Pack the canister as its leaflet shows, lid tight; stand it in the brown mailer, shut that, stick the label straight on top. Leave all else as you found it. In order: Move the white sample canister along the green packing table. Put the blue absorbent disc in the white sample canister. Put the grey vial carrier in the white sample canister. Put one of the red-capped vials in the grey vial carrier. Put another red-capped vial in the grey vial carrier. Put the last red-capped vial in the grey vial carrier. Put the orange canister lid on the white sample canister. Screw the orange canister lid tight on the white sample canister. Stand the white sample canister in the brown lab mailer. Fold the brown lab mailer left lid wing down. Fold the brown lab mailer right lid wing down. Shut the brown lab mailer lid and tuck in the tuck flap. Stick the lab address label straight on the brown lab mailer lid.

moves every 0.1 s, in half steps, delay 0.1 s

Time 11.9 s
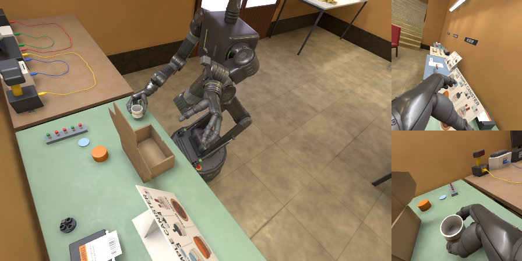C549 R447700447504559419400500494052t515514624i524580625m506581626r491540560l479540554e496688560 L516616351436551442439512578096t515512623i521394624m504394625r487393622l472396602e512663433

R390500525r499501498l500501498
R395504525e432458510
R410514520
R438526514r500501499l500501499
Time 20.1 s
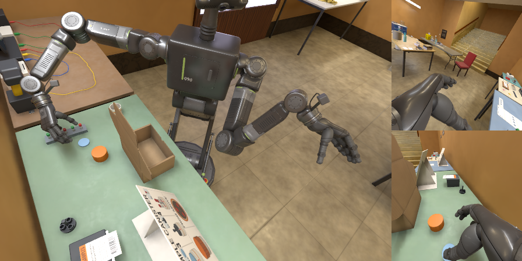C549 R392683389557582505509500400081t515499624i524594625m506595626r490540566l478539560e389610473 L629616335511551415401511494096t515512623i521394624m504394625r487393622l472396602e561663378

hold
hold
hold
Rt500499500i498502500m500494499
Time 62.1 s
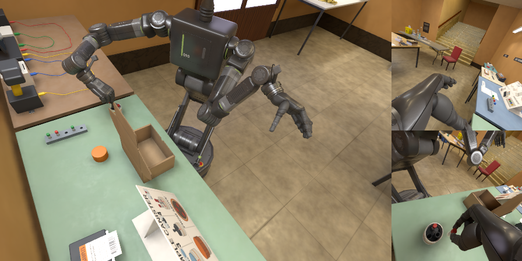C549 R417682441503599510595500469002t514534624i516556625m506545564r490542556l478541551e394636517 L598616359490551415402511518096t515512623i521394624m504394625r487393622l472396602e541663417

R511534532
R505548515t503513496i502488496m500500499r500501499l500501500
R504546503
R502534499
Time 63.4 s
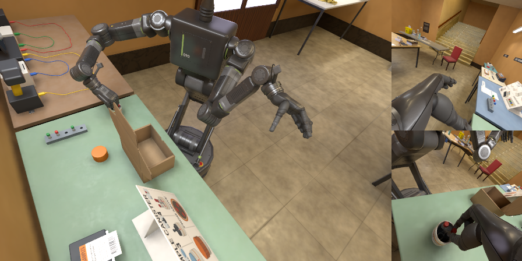C549 R419696447503599510595500469002t515534624i516557626m507545563r490543556l478542551e395639522 L598616359490551415402511518096t515512623i521394624m504394625r487393622l472396602e541663417

hold
hold
hold
Rt501507498i501494498
Rt500499500i500499500
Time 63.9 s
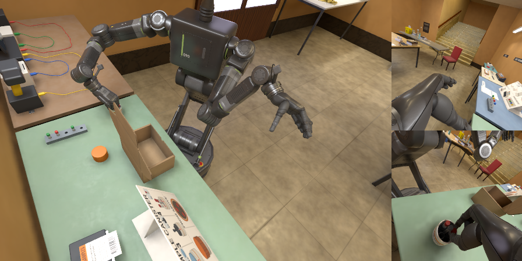C549 R419697447503599510595500469002t515534624i516557626m507545563r490543556l478542551e395640522 L598616359490551415402511518096t515512623i521394624m504394625r487393622l472396602e541663417

Ri500501500
Rt500498500i500502500
Rt500498500i500502500
Rt500498500i499503500
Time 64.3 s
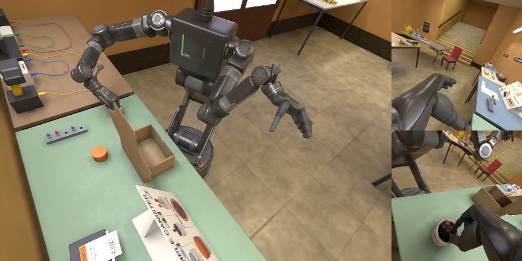C549 R419697447503599510595500469005t515532624i516559626m507545563r490543556l478542551e395640522 L598616359490551415402511518096t515512623i521394624m504394625r487393622l472396602e541663417

Rt500496500i499506500m500499504r500499504l501498502
Rt500498500l500499503
Rm500499508r500498507l501498505
Rm500500505l500499503
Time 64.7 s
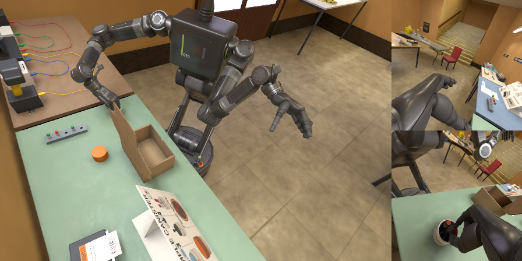C549 R419697447503599510595500469010t515529624i515564626m507544566r490542559l478541553e395640522 L598616359490551415402511518096t515512623i521394624m504394625r487393622l472396602e541663417

R502492499m500500504r500500504l500500502
R502482499i500501499m500500502r500500502l500500502
R499466498500502500500m500500502r500500502
R495450494500508500500m500500502
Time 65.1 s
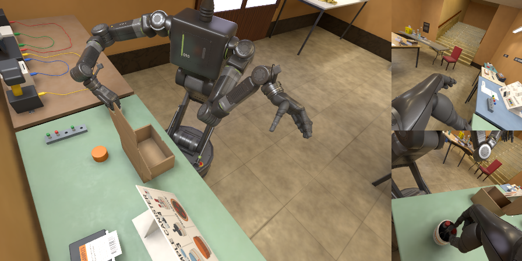C549 R419695447503599510595500469011t515529624i515565625m507543571r490541564l478540557e395639522 L598616359490551415402511518096t515512623i521394624m504394625r487393622l472396602e541663417

R482448484500518500500m499500502r500500502l501500502
R468464473500528500500i500500501
R456480463500536500500m500500501
R451488457500540500500m500500501l500499501
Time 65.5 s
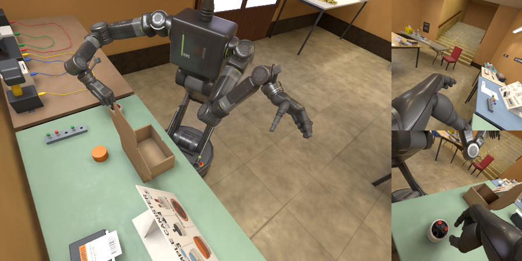C549 R414687443505599509590500456011t515529624i515566625m506543573r490541566l479540559e394637522 L598616359490551415402511518096t515512623i521394624m504394625r487393622l472396602e541663417

R449490458500542500500e498492490
R450492459500542500500
R450492459500540500500
R449492458498540501500
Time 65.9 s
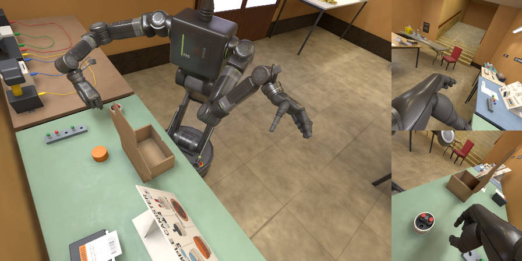C549 R404686434508599508573500432011t515529624i515565626m506543574r490541566l478539560e394636520 L597616359490551415402512518096t515512623i521394624m504394625r487393622l472396602e541663417

R448492456499540503500
R448494456499540503500
R448494456500540500500
R446494457500540500500
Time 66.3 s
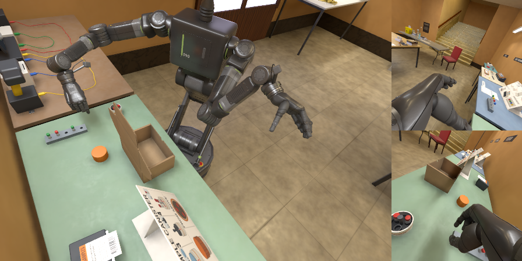C549 R393685425509599505552500415011t515529624i515565626m506543574r490541566l478539560e394636516 L597616359490551415402511518096t515512623i521394624m504394625r487393622l472396602e541663417

R446494455498540501500
R446496455499540503500
R445496453499540503500
R443496454501540502500
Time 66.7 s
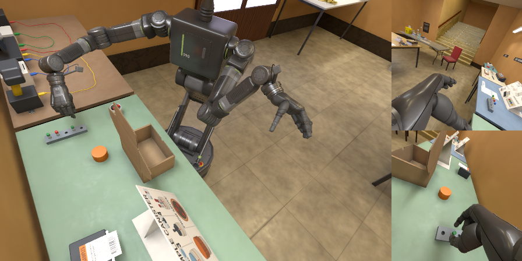C549 R382684416511599503526500404011t515529624i515565626m506543574r490541566l478539560e395637510 L597616359490551415402511518096t515512623i521394624m504394625r487393622l472396602e541663417

R443498454500540500500
R442498452498542501500e506490453
R445504453499540503500
R446508457499538503500
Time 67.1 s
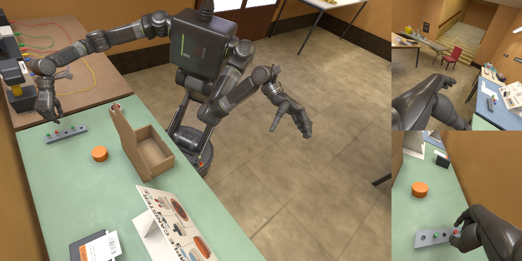C549 R370685406511599500498500400011t515529624i515565626m506543574r490541566l478539560e396636501 L597616359491551415402512518096t515512623i521394624m504394625r487393622l472396602e541663417

R463512469501528502500
R481506483501516502500
hold
hold
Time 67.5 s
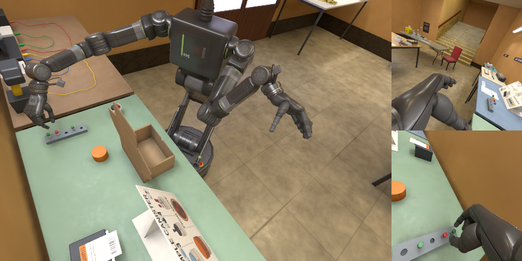C549 R363687400511599499482501402011t515529624i515565626m506543574r490541566l478539560e399636492 L597616359490551415402511518096t515512623i521394624m504394625r487393622l472396602e541663417

hold
R505518502t500499500i500501499
R507540501
R510554502
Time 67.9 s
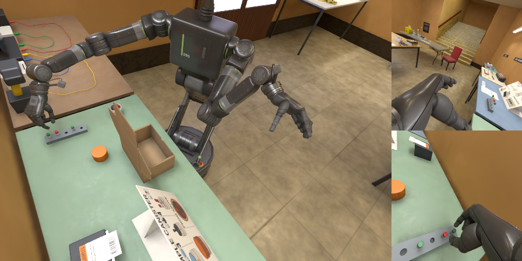C549 R363689400510599498482500402011t515528624i515565625m506543574r490541566l478539560e399636492 L598616359490551415402511518096t515512623i521394624m504394625r487393622l472396602e541663417

R509550500
R509540500
R507528501
R505514502
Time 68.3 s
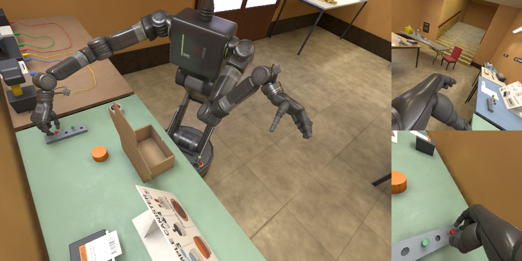C549 R364699400510599498482500402012t515528624i515566625m506544574r490541566l478539560e401641491 L597616359490551415402511518096t515512623i521394624m504394625r487393622l472396602e541663417

R503504501
hold
hold
hold
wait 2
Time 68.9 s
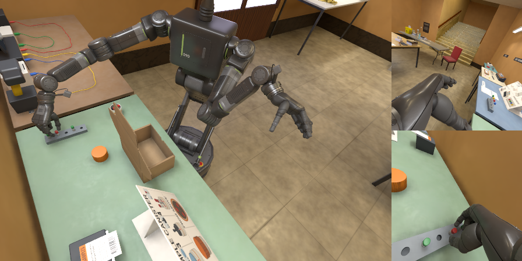C549 R365701400510599498482500402012t515528624i515566625m506544574r490541566l478539560e401641491 L597616359490551415402511518096t515512623i521394624m504394625r487393622l472396602e541663417

R503496501
hold
R503496501
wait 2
Rt500505500i499497501
hold
Rt500505500i500496500
Rt500504500i501493500
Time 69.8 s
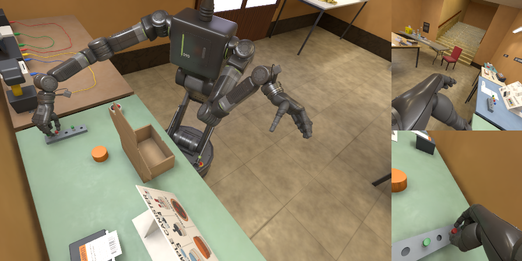C549 R365700400510599498482500402007t515532624i515564626m506543574r490541566l478539560e401641491 L597616359490551415402511518096t515512623i521394624m504394625r487393622l472396602e541663417

Rt500504500i501493500
Rt500504500
Rt500501499i500497499
Rt501506498i501493497m500500499r500500499l501500499
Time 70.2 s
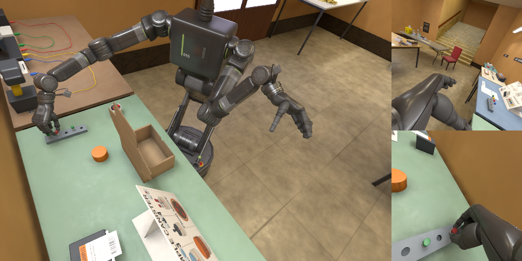C549 R365700400510599498482500402002t515534625i516559626m506543574r490541566l478539560e401641491 L598616359490551415402511518096t515512623i521394624m504394625r487393622l472396602e541663417

Rt501511496i502489495m500500497r500500497l501500497
Rt501514496i502487496
R504484503i502488496m500500497r500500497l501500497
R504464505t502513496m500500497r500500497l501500497
